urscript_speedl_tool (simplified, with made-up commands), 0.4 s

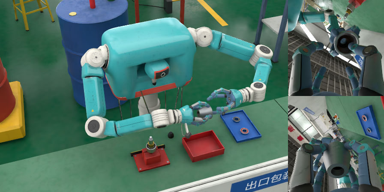R 234 1069 1156, 95 14 28, -31 20 93, 52, tips 0 -30 122, 33 0 122, 0 35 123, -32 0 123. L 269 1033 1175, -95 3 -31, 9 98 -19, 75, tips 0 44 123, 44 0 123, 0 -44 123, -44 0 123. Base. Camera 1304, -2 64 77, 100 4 0

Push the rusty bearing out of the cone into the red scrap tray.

right: speedl(in_tool([0.000, 0.000, 0.000, 0.00, 0.00, 0.00]), a=5)
right: rq_move(180)
right: set_thumb([0.000, 0.000, 0.000])
right: set_index([0.000, 0.000, 0.000])
right: set_middle([0.000, 0.000, -0.002])
right: set_ring([0.000, 0.000, 0.000])
left: speedl(in_tool([0.005, -0.018, 0.070, 0.00, 0.00, 0.00]), a=5)
left: rq_move(104)
left: set_thumb([0.000, 0.000, 0.000])
left: set_index([0.000, 0.000, 0.000])
left: set_middle([0.000, 0.000, 0.000])
left: set_ring([0.000, 0.000, 0.000])
set_base([0.000, 0.000, 0.000])
